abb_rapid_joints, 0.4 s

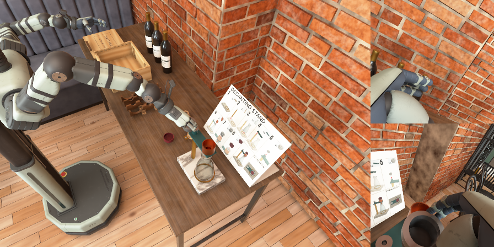R joints 144 17 -11 85 24 -11 47, 608 -472 356, 43 9 -90, 26 -97 3, 52, tips 13 6 105, 20 71 105, 5 71 105, -8 36 47. L joints 141 103 51 130 23 5 -7, 485 270 421, 44 -88 -18, -90 -44 -2, 81, tips 13 10 103, 18 -89 104, 3 -89 105, -11 -90 102. Torso joints 824. Base. Camera 296 -996 1112, 31 54 -78, 87 -49 1
T_ROB_R: MoveAbsJ [144.2,16.9,-10.8,85.4,24.4,-10.9,47.5], vmax, fine, tool0;
T_ROB_R: g_MoveTo 52.3;
T_ROB_R: Set_thumb [12.6,6.0,104.8];
T_ROB_R: Set_index [20.0,71.2,105.4];
T_ROB_R: Set_middle [5.2,70.5,105.3];
T_ROB_R: Set_ring [-8.2,35.6,47.0];
T_ROB_L: MoveAbsJ [140.9,102.6,51.4,130.0,22.7,4.9,-6.6], vmax, fine, tool0;
T_ROB_L: g_MoveTo 80.6;
T_ROB_L: Set_thumb [12.6,10.3,103.3];
T_ROB_L: Set_index [17.8,-89.0,104.3];
T_ROB_L: Set_middle [3.4,-89.5,105.3];
T_ROB_L: Set_ring [-10.6,-90.1,102.1];
Set_torso [823.7];
Set_base [0.0,0.0,0.0];

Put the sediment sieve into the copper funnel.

T_ROB_R: MoveAbsJ [134.3,26.2,-14.4,68.3,17.4,-14.4,40.3], vmax, fine, tool0;
T_ROB_R: g_MoveTo 37.7;
T_ROB_R: Set_thumb [12.8,15.2,104.7];
T_ROB_R: Set_index [19.7,67.6,105.3];
T_ROB_R: Set_middle [5.2,65.6,105.1];
T_ROB_R: Set_ring [-8.2,35.6,46.9];
T_ROB_L: MoveAbsJ [140.9,102.7,51.5,130.1,22.8,4.9,-6.6], vmax, fine, tool0;
Set_base [0.2,0.0,0.0];
